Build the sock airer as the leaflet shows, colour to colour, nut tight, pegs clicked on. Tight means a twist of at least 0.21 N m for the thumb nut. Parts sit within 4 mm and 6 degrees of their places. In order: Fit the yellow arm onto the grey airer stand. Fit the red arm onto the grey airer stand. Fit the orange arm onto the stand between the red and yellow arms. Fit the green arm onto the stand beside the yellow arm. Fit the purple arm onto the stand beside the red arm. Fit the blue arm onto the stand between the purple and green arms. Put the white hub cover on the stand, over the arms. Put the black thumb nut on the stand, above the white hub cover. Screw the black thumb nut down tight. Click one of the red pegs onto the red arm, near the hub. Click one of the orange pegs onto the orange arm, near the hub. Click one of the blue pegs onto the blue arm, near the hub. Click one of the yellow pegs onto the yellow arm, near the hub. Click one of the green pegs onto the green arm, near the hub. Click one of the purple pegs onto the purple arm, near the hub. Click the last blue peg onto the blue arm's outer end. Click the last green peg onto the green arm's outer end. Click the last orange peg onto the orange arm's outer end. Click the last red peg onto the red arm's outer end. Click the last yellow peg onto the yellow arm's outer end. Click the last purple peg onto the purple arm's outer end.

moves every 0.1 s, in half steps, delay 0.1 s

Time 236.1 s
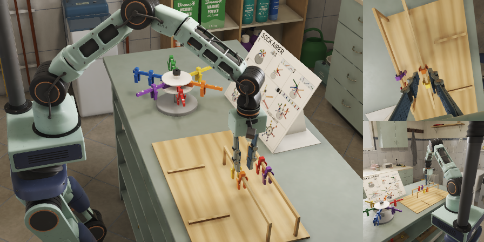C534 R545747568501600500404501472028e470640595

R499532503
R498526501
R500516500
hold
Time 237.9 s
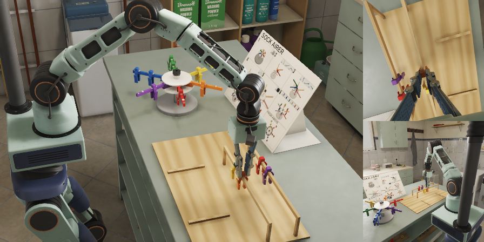C534 R545754569500600499404500472014e472643596

R501438502
R500404504
R498384510
R498380530
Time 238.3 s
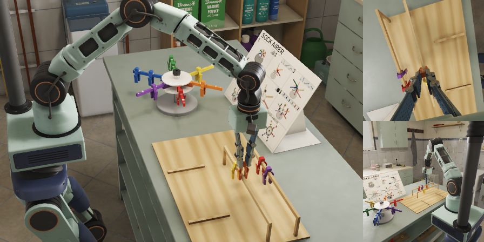C534 R545742569501600499404500472014e468638596

R494392557501498502500
R492410588501488502500
R488434606501478502500
R487456620501470502500
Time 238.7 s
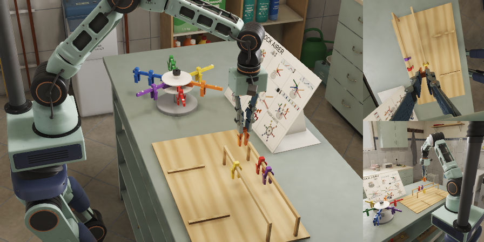C534 R544720578501600500405501470014e460630601

R485474626500466500500
R485488630500466500500
R484494628501466502500
R485500630501466502500
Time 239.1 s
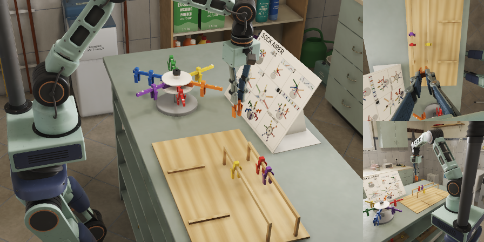C534 R541711608501600499415500447014e454626610

R486502632500466500500
R485502630502466499500
R485500630503466501500
R486502627503466501500
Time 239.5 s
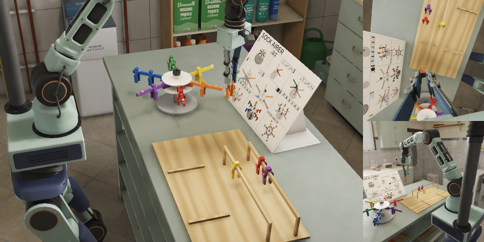C534 R537711637501600499432500427014e453627618

R485508630500464500500
R486518627500466500500
R487530625502468499500
R488550610502480499500
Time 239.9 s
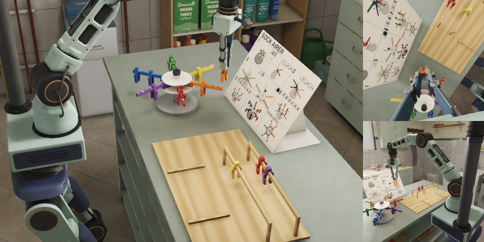C534 R534713665500600499454499411014e455633629

R490564592502492499500
R494566557
R496556527
R499530507
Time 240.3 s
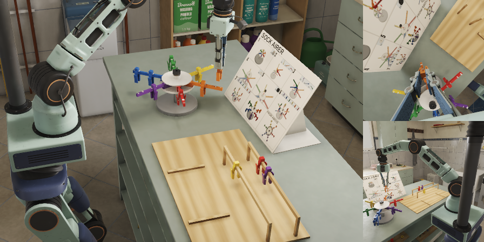C534 R532725685500600499463499407014e459642639

hold
hold
hold
hold
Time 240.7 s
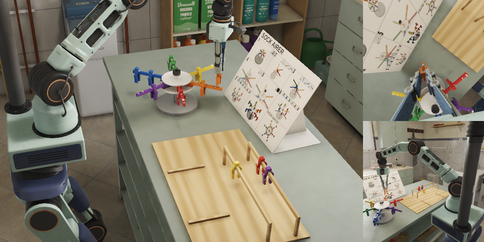C534 R532729686500600500462500407014e459643640

R502522499501498502500
R502542499
R502554499
R499550498
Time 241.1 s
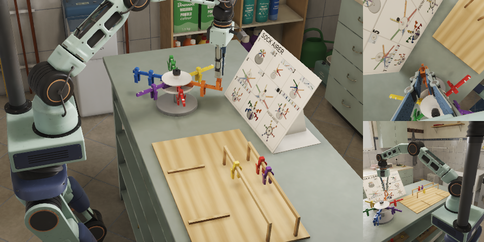C534 R532735686499600501463500407014e460645640

R499542498
R500534500
R500526500
R500518500
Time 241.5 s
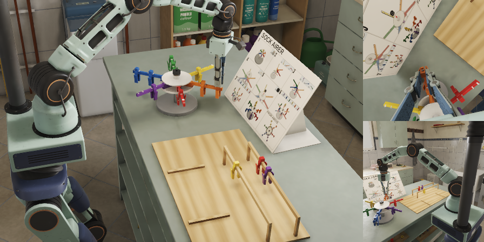C534 R532743686500600501463501407014e462647641

hold
R502508499
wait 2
R501502502500500500500
hold
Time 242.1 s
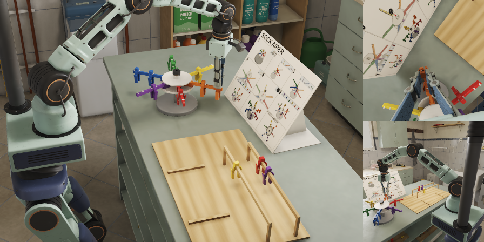C534 R532745686500600501463501407014e462648641

hold
R502502499
R500500500
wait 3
R500500500500500500514
hold
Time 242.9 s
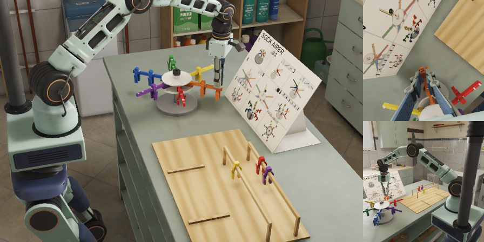C534 R532745686500600501463501407014e462647641

hold
hold
R501496497
R506478486
